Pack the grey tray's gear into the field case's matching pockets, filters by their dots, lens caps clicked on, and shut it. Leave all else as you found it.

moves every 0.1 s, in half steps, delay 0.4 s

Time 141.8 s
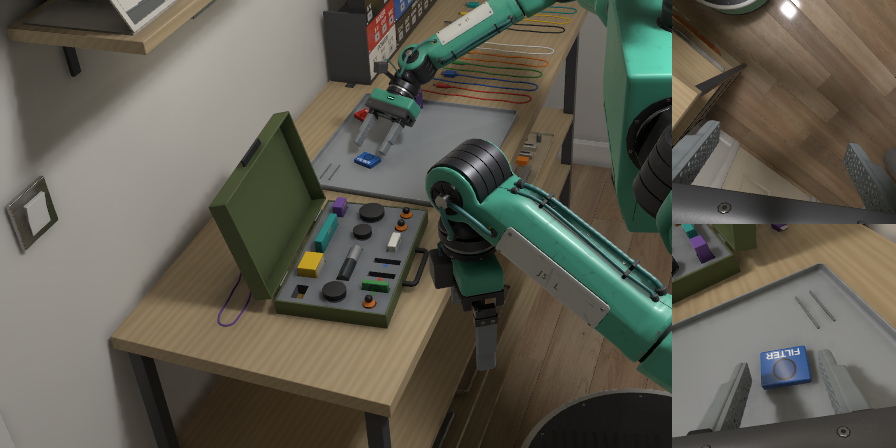C536 R486770693445556439426500567060e600696731 L519695461500600500515500401110e586680411

hold
R502498499500500500460
R502498499500500500460
R502498499500500500460
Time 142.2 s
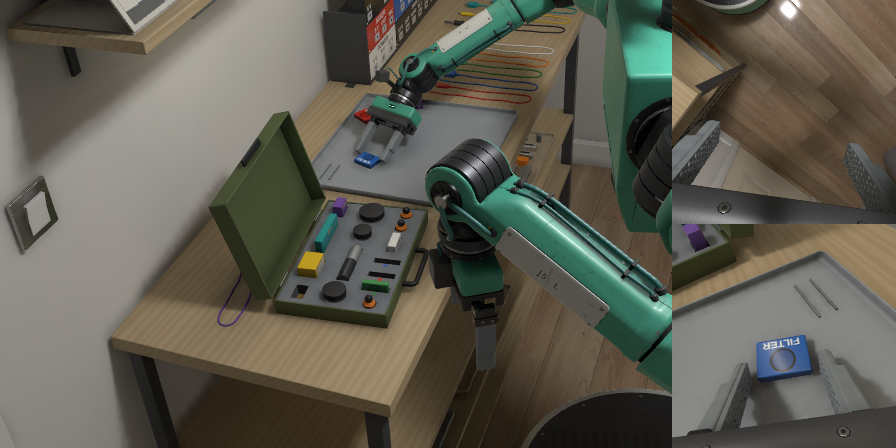C536 R487774693444556439426500567060e599698731 L518695461500600500515500401110e586680411

R502498499500500500490
R502498499500500500490
R502498499500500500490
hold
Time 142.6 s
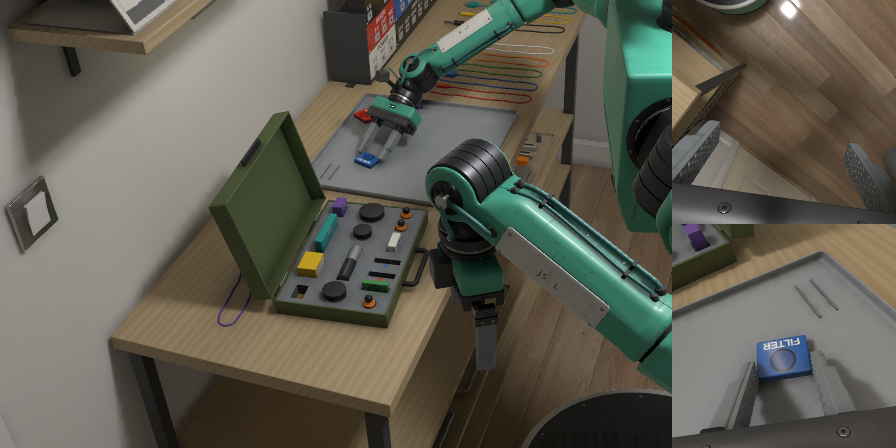C536 R487774693444556439426500567047e599698731 L518695461500600500515500401110e586680411

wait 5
R500498500
hold
hold
hold
R502468495
R503438484503498497500
R505422454510496492500
R508424421518492485500
R509438397528490477500e457450498
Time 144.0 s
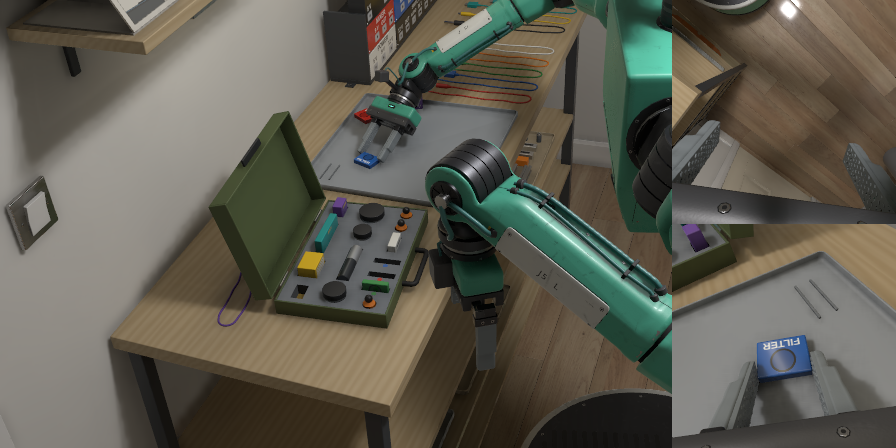C536 R486774693444556439426500567047e599698731 L518695461500600500515500401110e586680411

R510458390535488473500
R509476391538486470500
R510486395542486468500
R509490399546486469500
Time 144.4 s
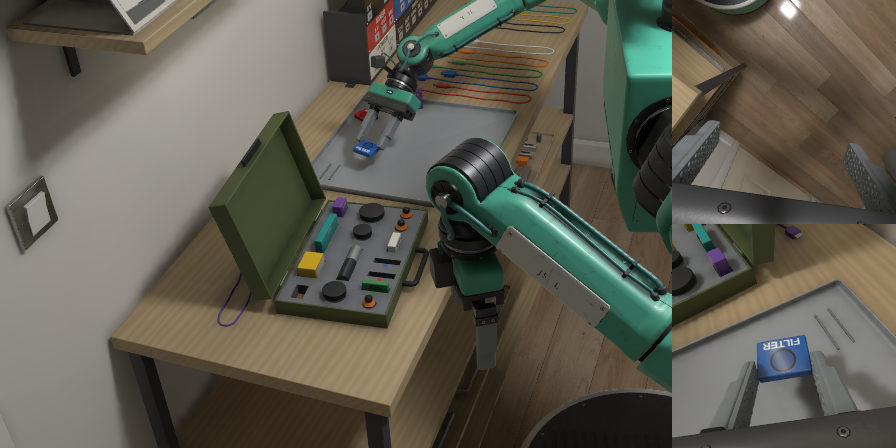C536 R487761683450563441424500565047e599691732 L519695461500600500515500401110e586680411

R510492401549486470500
R508494402550486472500e355460417 Le500500500
R508496402550484474500e352458397
R510498401550484474500e356462379 Le499498498
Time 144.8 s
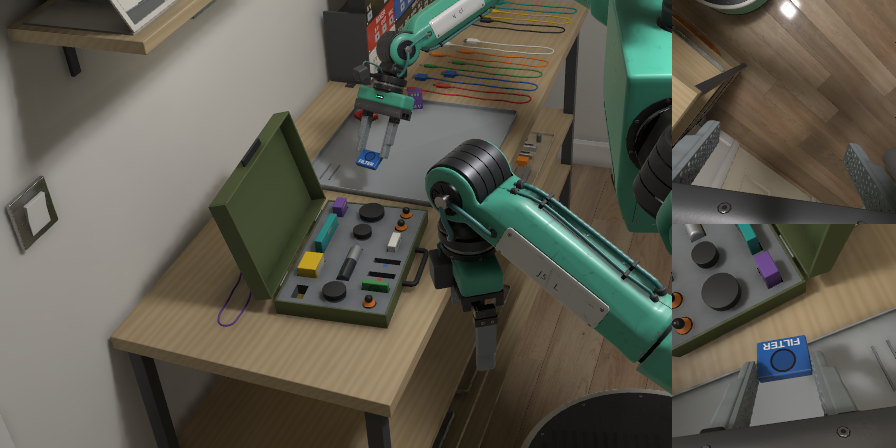C536 R488755661471585457418501557047e582683729 L518695461500600500515500401110e586680411

R510498401551486476500
R510496401550486478500
R509498399548486479500
R510498395547486482500
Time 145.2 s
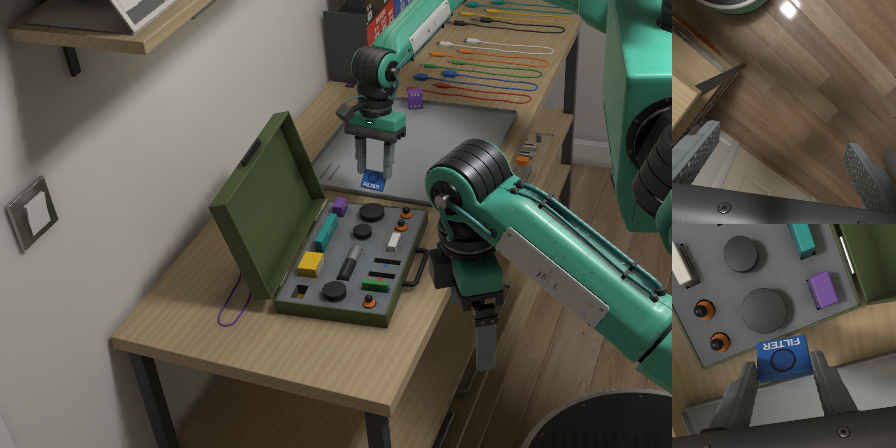C536 R489754640493599488412500548047e553675713 L518695461500600500515500401110e586680411

R509500393543486485500
R509502406536488487500
R509504423526492491500
R507508442518494496500
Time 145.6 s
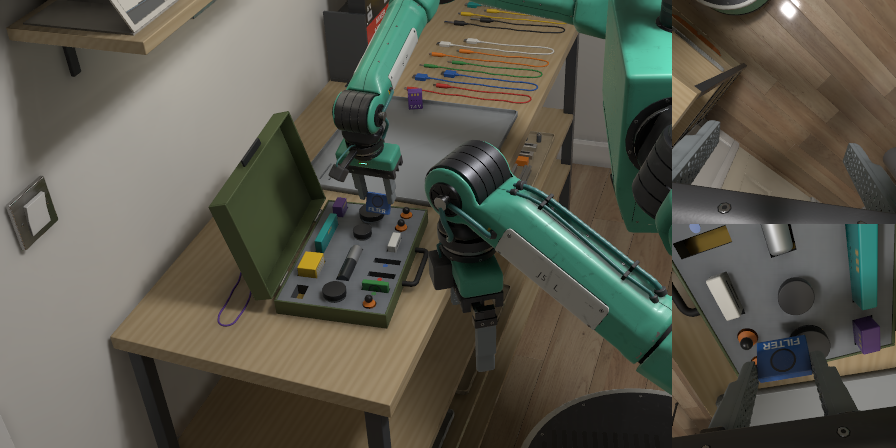C536 R490754619510597524408500539047e527670683 L518695461500600500515500401110e586680411

R506514458512496498500
R505518477
R503516490
R500512500
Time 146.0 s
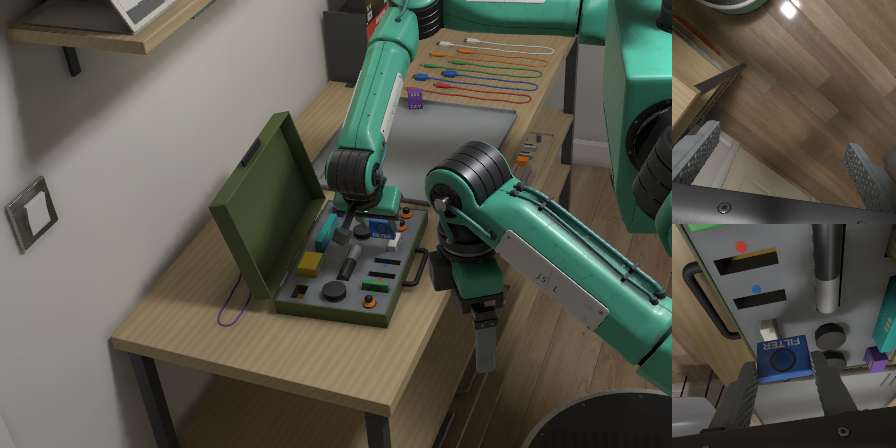C536 R491754598517585549405500532047e515672651 L518695461500600500515500401110e586680411

R503510501500500500500
hold
hold
hold
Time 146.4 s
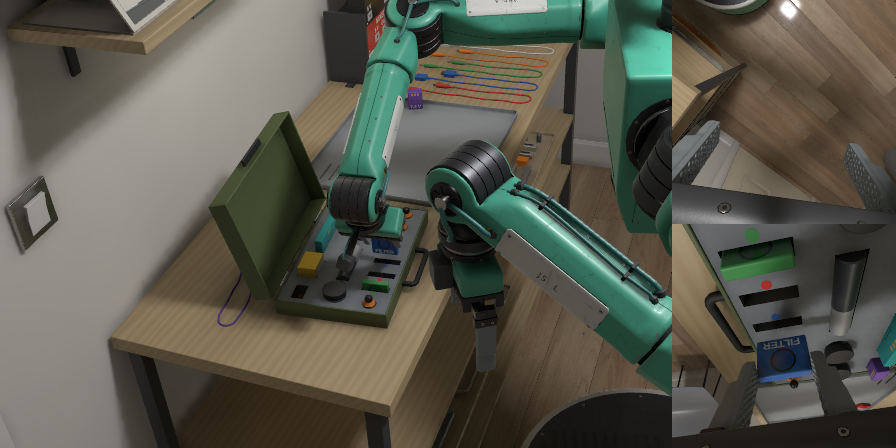C536 R492758592517582554405500530047e514676642 L518695461500600500515500401110e586679411

hold
hold
hold
hold
